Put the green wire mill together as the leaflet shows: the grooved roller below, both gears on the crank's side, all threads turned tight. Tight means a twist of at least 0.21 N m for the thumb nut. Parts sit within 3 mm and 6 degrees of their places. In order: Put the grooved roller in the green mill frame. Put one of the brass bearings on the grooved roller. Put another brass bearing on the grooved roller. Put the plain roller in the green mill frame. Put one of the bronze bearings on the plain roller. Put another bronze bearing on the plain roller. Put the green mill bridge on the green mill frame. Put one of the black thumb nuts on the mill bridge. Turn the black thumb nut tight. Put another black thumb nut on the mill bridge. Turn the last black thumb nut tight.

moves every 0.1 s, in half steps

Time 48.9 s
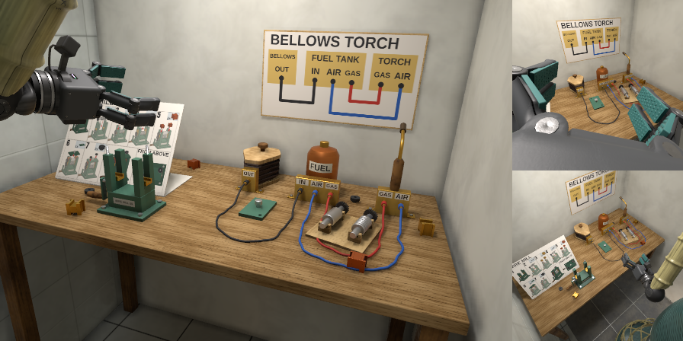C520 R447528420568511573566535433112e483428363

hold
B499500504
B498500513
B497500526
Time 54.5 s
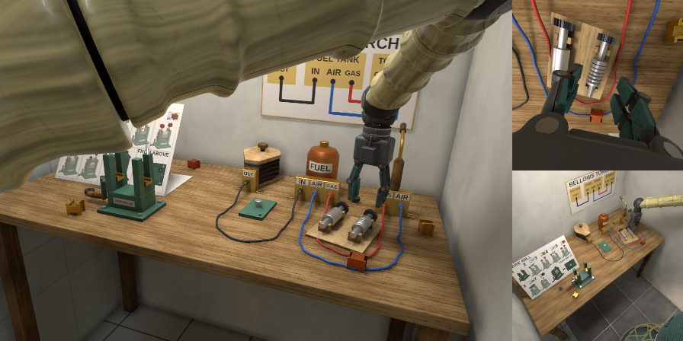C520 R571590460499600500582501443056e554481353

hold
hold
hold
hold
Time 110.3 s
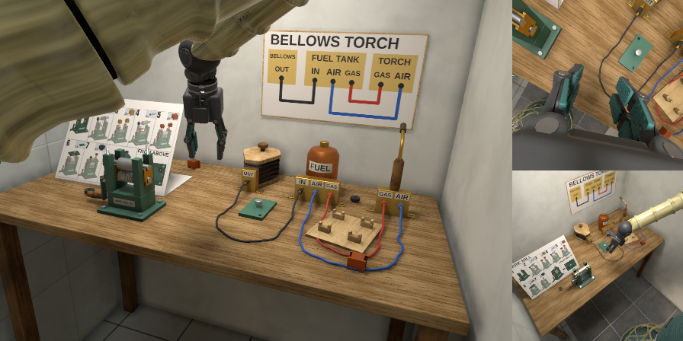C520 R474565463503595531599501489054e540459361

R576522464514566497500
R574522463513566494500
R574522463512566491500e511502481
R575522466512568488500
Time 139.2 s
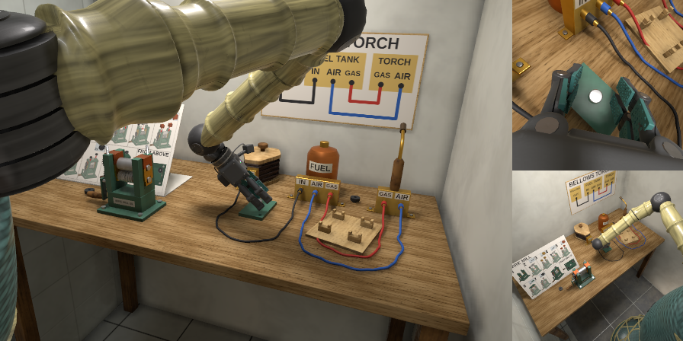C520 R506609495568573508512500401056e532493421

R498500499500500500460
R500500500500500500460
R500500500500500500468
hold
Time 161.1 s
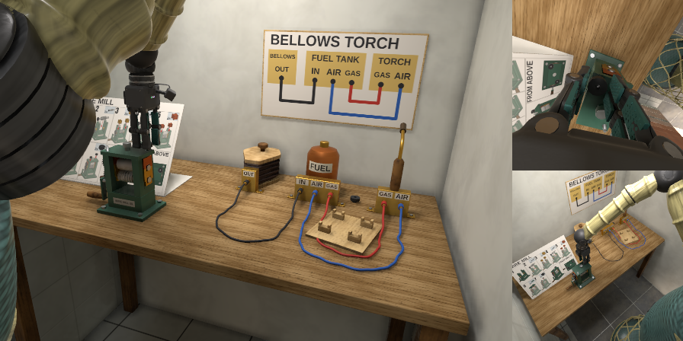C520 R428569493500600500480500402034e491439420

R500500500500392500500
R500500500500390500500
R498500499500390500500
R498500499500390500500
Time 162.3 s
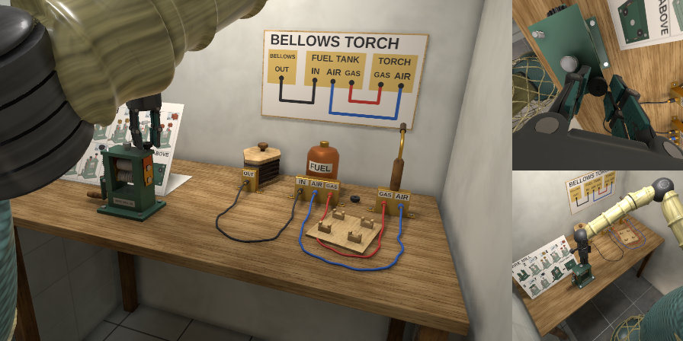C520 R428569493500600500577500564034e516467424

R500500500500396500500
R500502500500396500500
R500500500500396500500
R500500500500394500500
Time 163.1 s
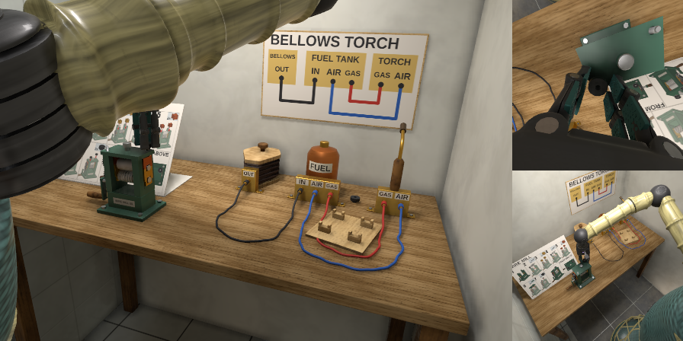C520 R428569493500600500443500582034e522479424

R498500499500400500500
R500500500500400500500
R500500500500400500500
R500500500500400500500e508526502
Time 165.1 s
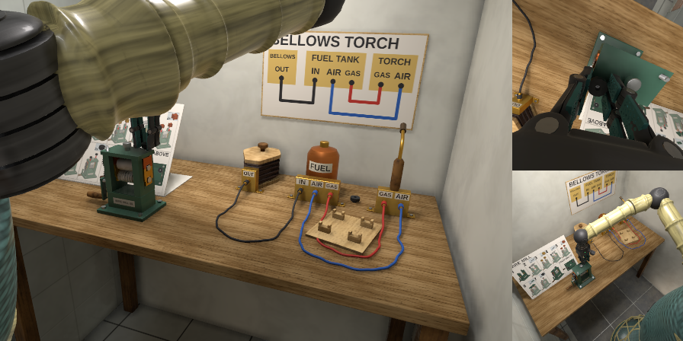C520 R428569493500600500406500534027e523483425

R498500499502602501500
R498500499502604501500
R498500499500604500500
R498500499499604502500
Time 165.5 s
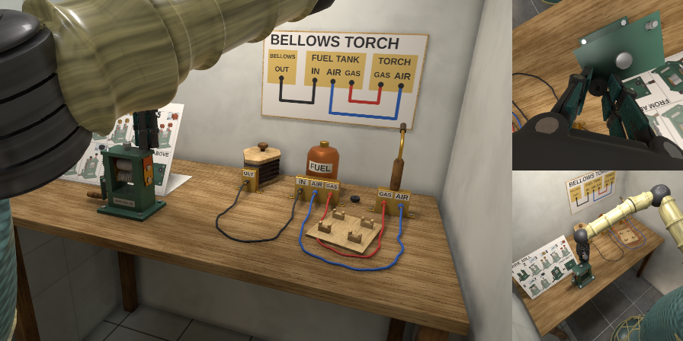C520 R428569493500600500457500591027e521477425

R498498499502606501500
R498498499502606501500
R498498499500604500500e492478498
R498498499500604500500
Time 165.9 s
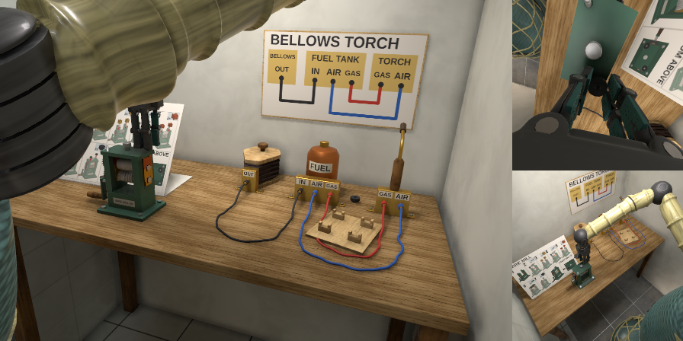C520 R428569493500600500535500594027e518472424

R498498499502606501500
R498498499500606500500
R497498501500604500500
R497498501500604500500
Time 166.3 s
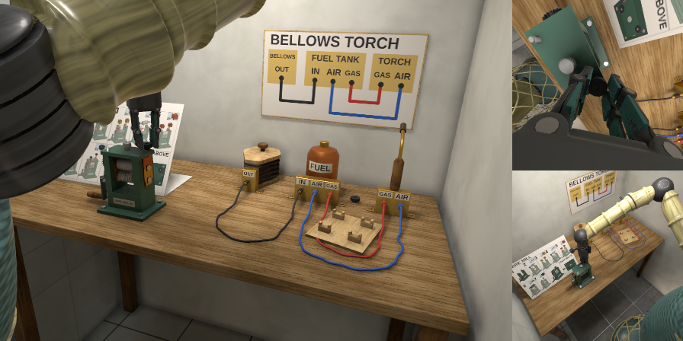C520 R428569493500600500591500540027e515465424

R499498502500606500500
R500498500500606500500
R500498500500604500500
R500498500500584500500
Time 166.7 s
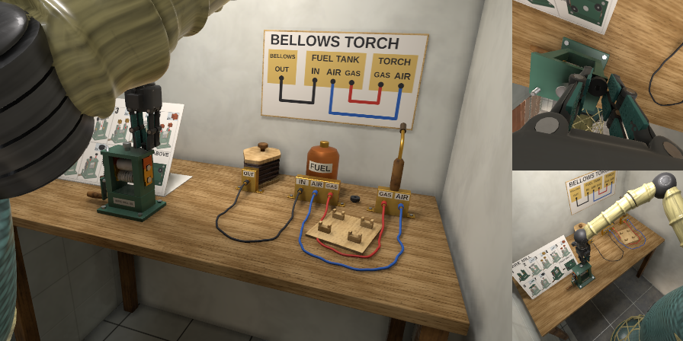C520 R428569493500600500593500463027e509457423

R499498502500556500500
R499498502500540500500
R500498500500536500500
R500498500500536500500
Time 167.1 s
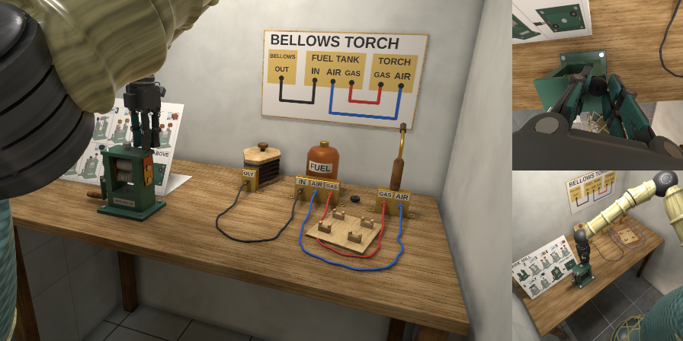C520 R428569493500600500573500432027e506453422

R500498500500536500500
R500498500500536500500
R500498500500536500500
R500498500500536500500
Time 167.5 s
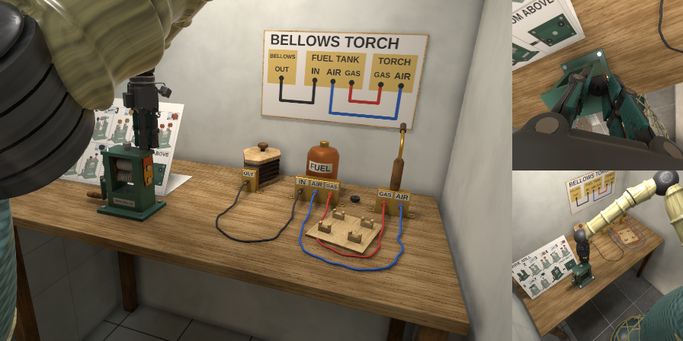C520 R428569493500600500552500415027e503449422

R500498500500536500500
R500498500500536500500
R500498500500536500500
R500498500500556500500
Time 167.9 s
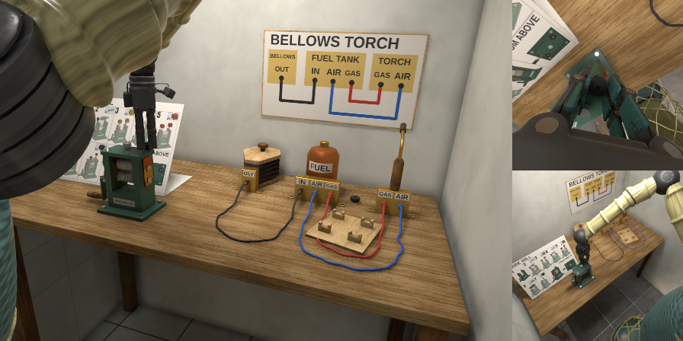C520 R428570493500600500527500404027e499446422

R498498499500586500500
R498498499500588500500
R498498499500570500500
R498498499500552500500
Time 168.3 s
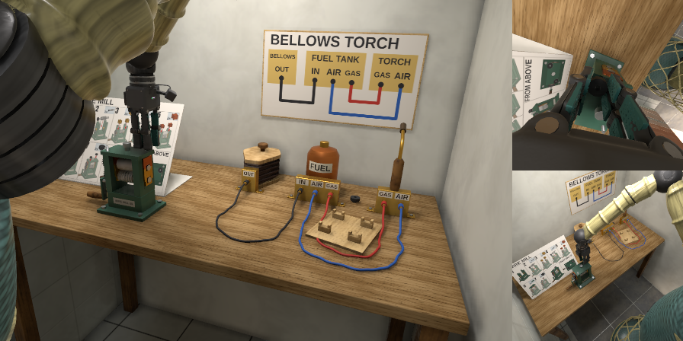C520 R428570493500600500468500405027e491439421

R500498500500544500510
R498498499500516500507
R498498499500476500500
R500500500500436500500
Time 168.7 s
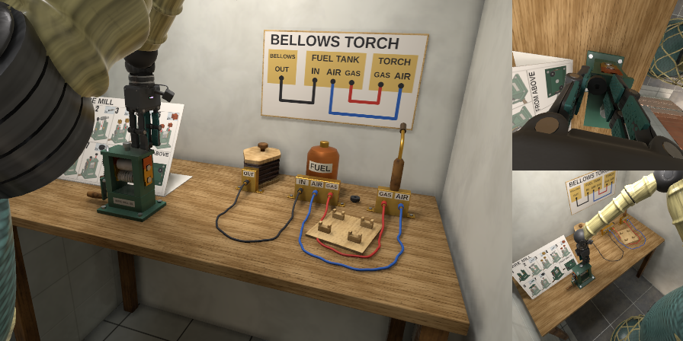C520 R427569493500600500459500409034e489438420

R502500501500408500500
R500500500500394500500
R500500500501390498500
R500500500500410500500
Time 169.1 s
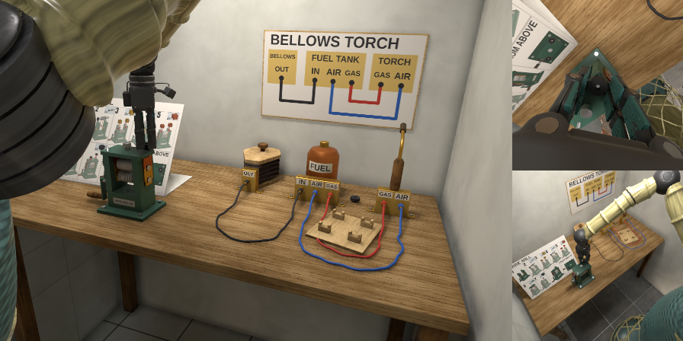C520 R428569493500600500533500406034e500447422

R500500500500440500500
R500500500502458501500
R498500499500464500500
R498500499500466500500
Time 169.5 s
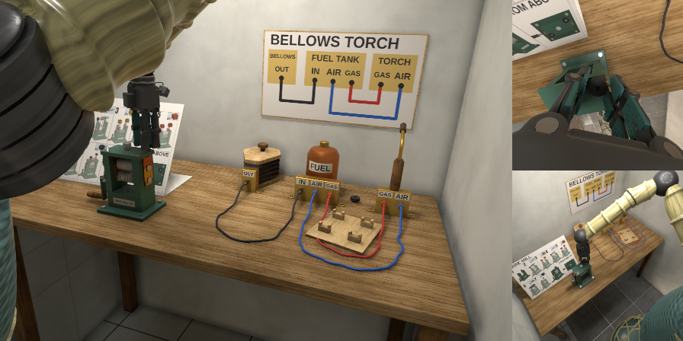C520 R428569493500600500566500425034e505452422

R500500500500464500500
R500500500500464500500
R498500499500466500500
R498500499500466500500
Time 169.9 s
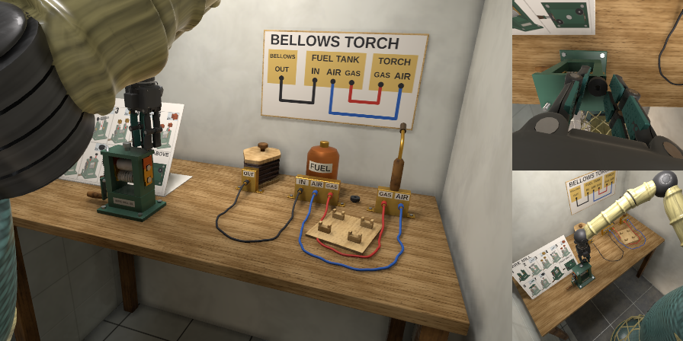C520 R428569493500600500584500445034e508455423

R500500500500464500500
R500500500500464500500
R500500500500466500500
R498500499500456500500
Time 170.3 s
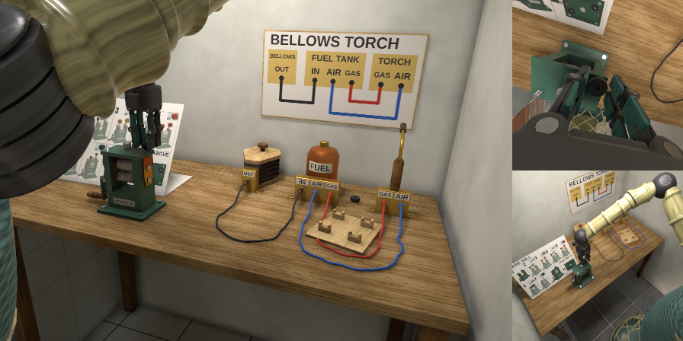C520 R428569493500600500595500470034e510458423

R498500499500428500500
R500500500500404500500
R502502501500396500500
R499500502500396500500
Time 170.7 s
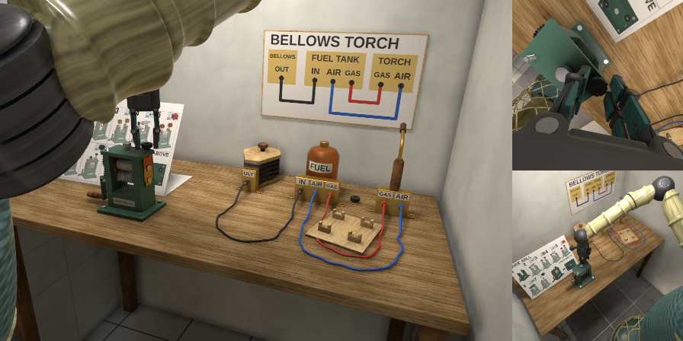C520 R428569493500600500594500534034e515465423

R498500499500394500500
R498500499500394500500
R500500500500396500500
R500500500500396500500
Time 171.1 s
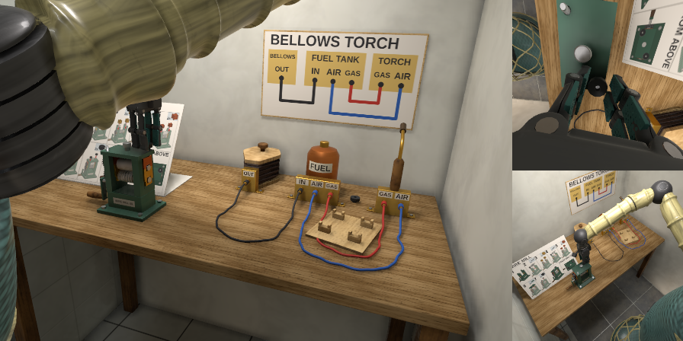C520 R428569493500600500541500591034e518472424

R500500500500394500500
R500500500500394500500
R498500499500396500500
R498500499500396500500
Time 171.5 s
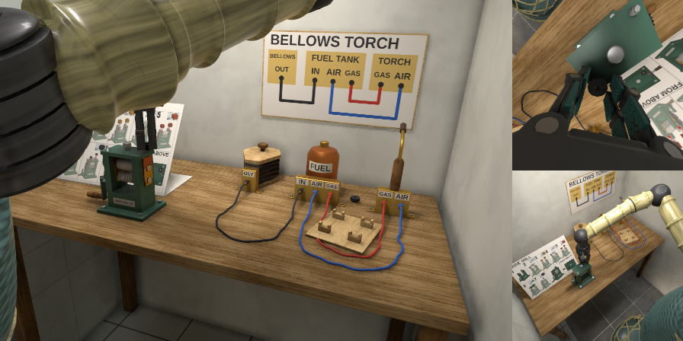C520 R428569493500600500463500593034e521477424

R500500500501396498500
R498500499500398500500e511528502
R500500500500400500500
R500500500500400500500
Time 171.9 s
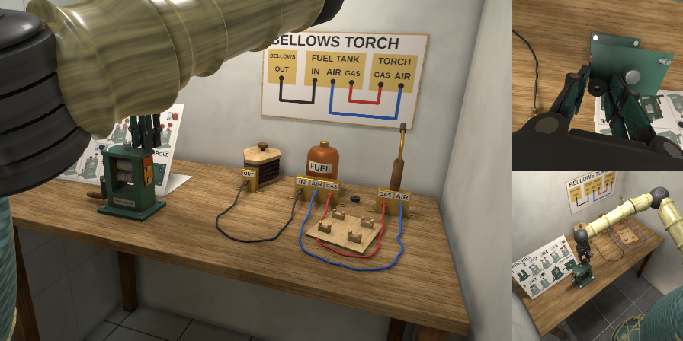C520 R428569493500600500409500541034e523483425

R500500500500400500500
R498500499500400500500
R498500499500404500500
R500500500500422500500
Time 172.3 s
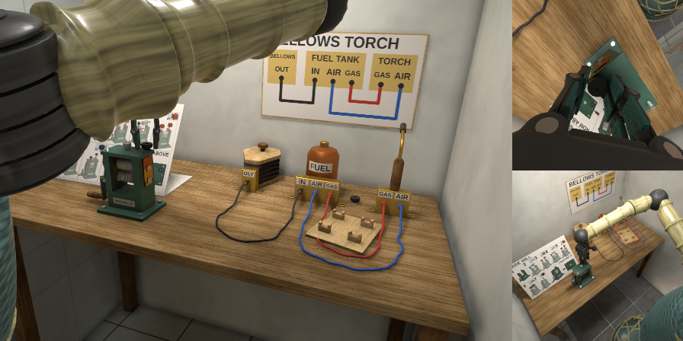C520 R428569493500600500405500468034e525487425

R500500500500442500500e504516500
R498500499500454500500
R498500499500462500500
R499500502500478500500
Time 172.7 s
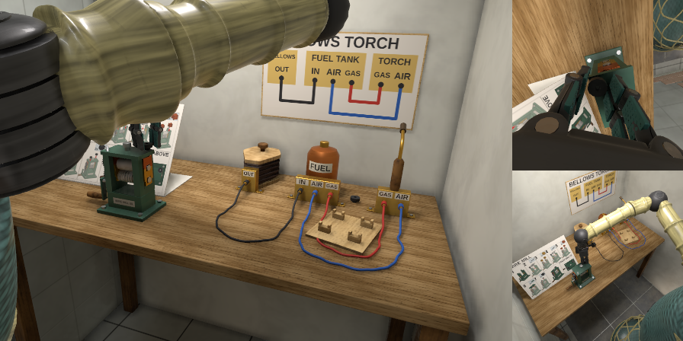C520 R428569493500600500424499435034e525489425

hold
hold
R498498499
hold
hold
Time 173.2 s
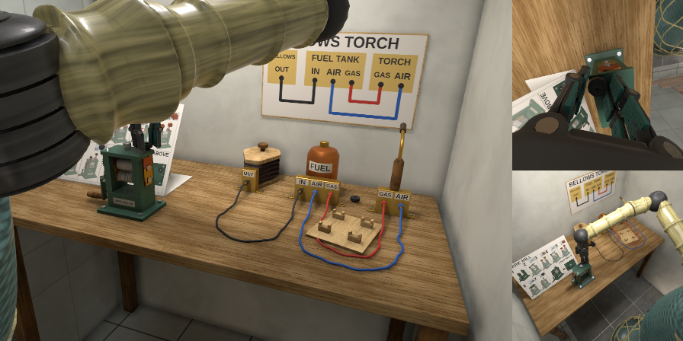C520 R428569493500600500426499433034e525489425

R501498498
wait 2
R498500499
hold
R498500499500504500485
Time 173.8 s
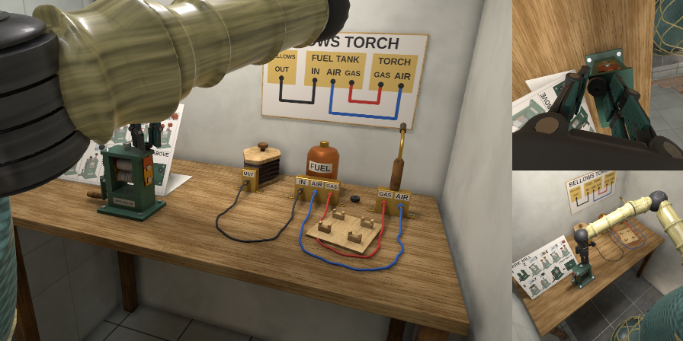C520 R428569492500600500426499433034e525489425

R500500500500526500500
R500498500500550500500
R499500497501574498500
R499500497501592498500
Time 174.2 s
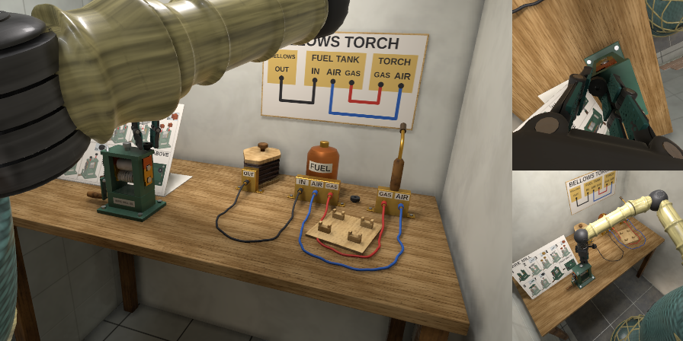C520 R428569493500600500411500454027e525487425

R499498497500600500500
R499498497500600500500e496486500
R499498497500600500500
R501498498500602500500
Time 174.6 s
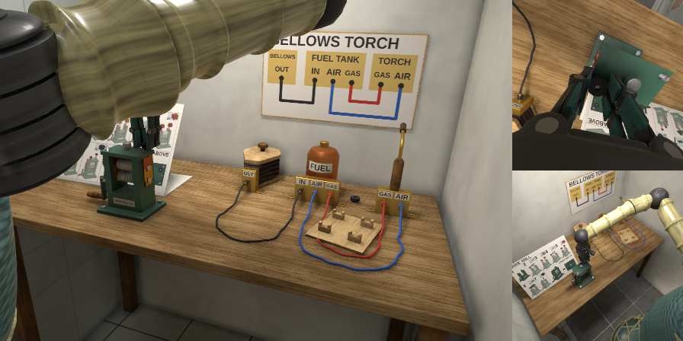C520 R428569493500600500407500536027e524483425

R501498498500602500500
R501498498500600500500
R501498498500602500500
R501498498499604502500
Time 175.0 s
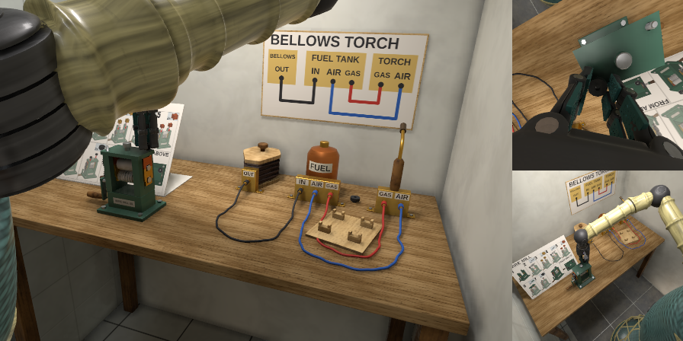C520 R428569493500600500458500591027e521478425

R501498498500604500500
R499498497500606500500
R499498497500606500500
R499498497500606500500
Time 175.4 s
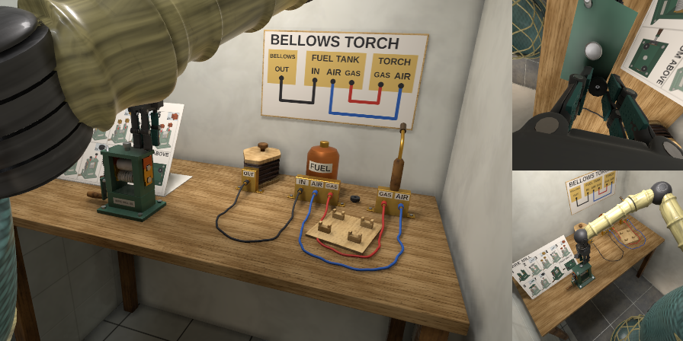C520 R428569493500600500535500594027e519472424

R501498498500606500500
R499498497500604500500
R499498497500604500500e483472497
R499498497500606500500
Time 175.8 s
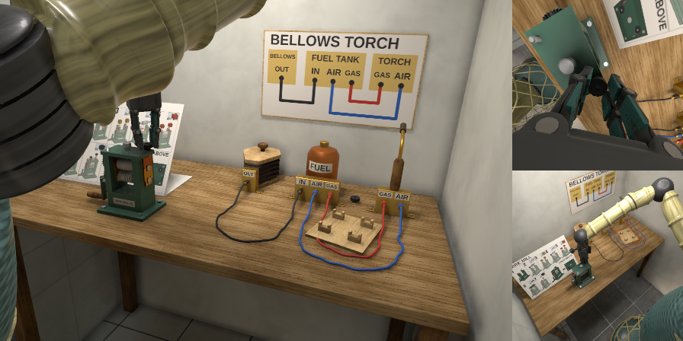C520 R428569493500600500591500541027e515466423

R499498497500606500500
R499498497500606500500
R499498497500604500500
R499498497499584502500
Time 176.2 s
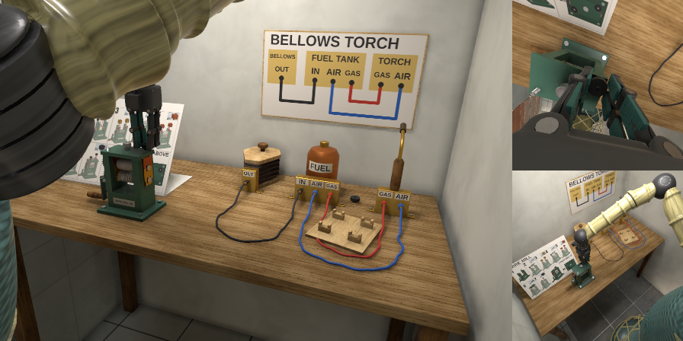C520 R428569493500600500593500463027e510458423

R499498497500558500500
R499498497500542500500
R499498497500536500500
R499498497500536500500
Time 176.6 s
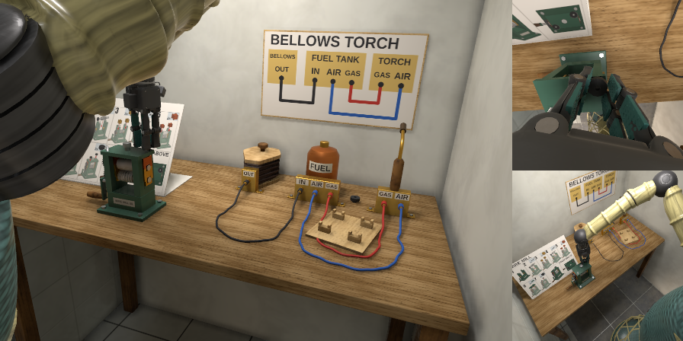C520 R428570493500600500573500432027e507454422

R499498497499536502500
R499498497499536502500
R499498497500536500500
R499498497500536500500
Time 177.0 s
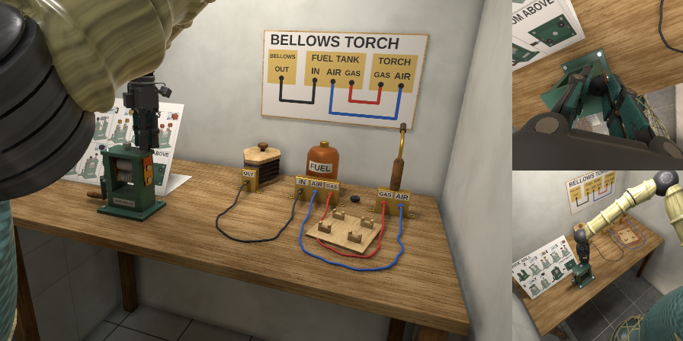C520 R428570493500600500552500415027e504450422

R499498497500536500500
R499498497500536500500
R499498497500536500500
R499498497500556500500
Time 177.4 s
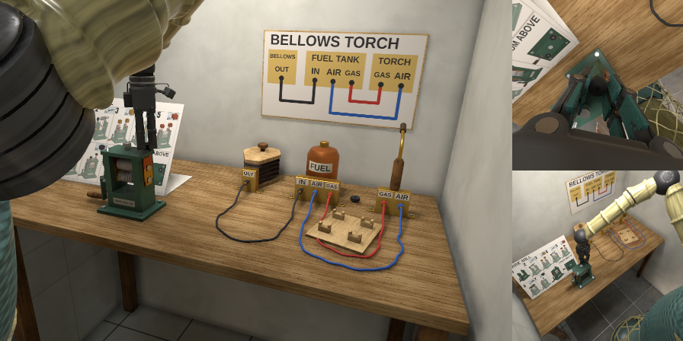C520 R428570493500600500527500404027e501447422

R499498497500586500500
R499498497500588500500
R499498497500570500500
R499498497500554500500
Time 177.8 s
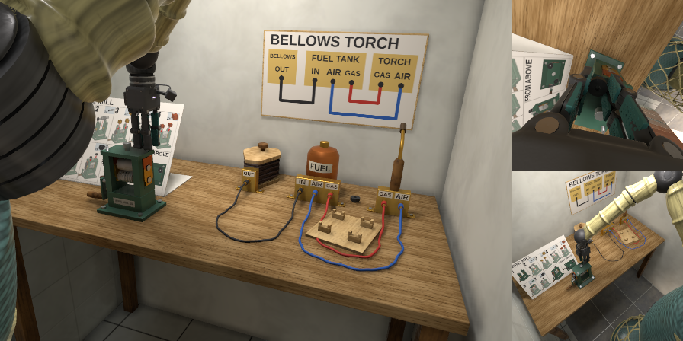C520 R428570493500600500469500405027e492440420

R499498497500544500510
R499498497500516500507
R498498499500476500500
R500498500500438500500
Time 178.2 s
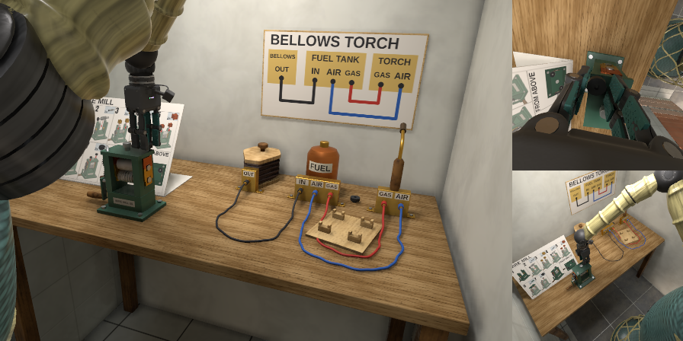C520 R428569492500600500459500409034e491439420

R500500500500408500500
R501502498500394500500
R500500500500390500500
R500500500501390498500
